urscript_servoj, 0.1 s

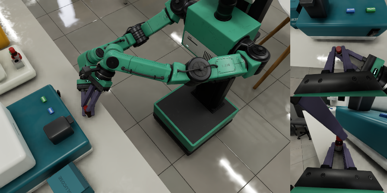R joints 47 24 -25 78 85 -56 136, 668 -71 17, 52 81 -29, 84 -54 0, 23. L joints 94 -12 -65 32 -142 76 49, 664 -71 67, 69 9 -72, 12 -99 0, 19. Torso joints 530. Camera 760 417 843, -33 -42 -85, -79 61 0
servoj([0.8275, 0.4246, -0.4346, 1.3589, 1.4772, -0.9754, 2.3745]) # right
rq_move(182) # right
servoj([1.6352, -0.2168, -1.1309, 0.5605, -2.4862, 1.3266, 0.8512]) # left
rq_move(196) # left
set_torso([0.530])

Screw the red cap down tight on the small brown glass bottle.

servoj([0.8290, 0.4227, -0.4370, 1.3572, 1.4746, -0.9743, 2.3762]) # right
rq_move(255) # right
servoj([1.5720, -0.0561, -1.1212, 0.7764, -2.3972, 1.2806, 0.6996]) # left
rq_move(211) # left
